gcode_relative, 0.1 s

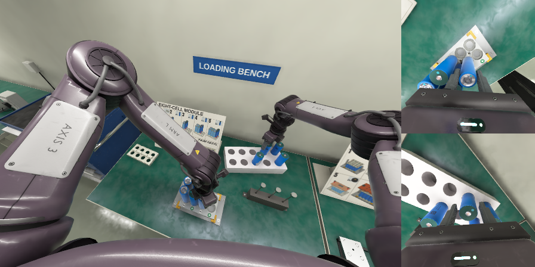R 602 -349 127, 0 0 -100, 58 -82 0, 53. L 307 -2 132, 1 -1 -100, -88 -48 0, 39. Base. Camera 135 2 739, 66 4 -75, 5 -100 0

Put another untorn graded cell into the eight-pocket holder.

T1 G91 G1 X0.5 Y-0.2 Z-0.2 A0.0 B0.0 C0.0 S12.5
T2 G91 G1 X-0.6 Y-0.5 Z-0.1 A0.1 B0.1 C0.0 S52.3
